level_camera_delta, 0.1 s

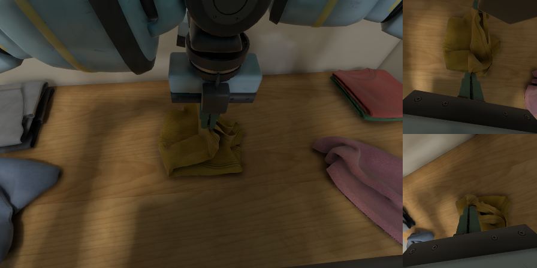R -5 252 361, -21 97 9, 98 21 -2, 2. L 12 249 224, -4 99 12, 100 3 4, 3. Base. Head -5 52. Camera 397, 0 79 62, 100 0 0

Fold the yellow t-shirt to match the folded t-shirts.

R465484496503498506499 L464484490498499499498 B500500500
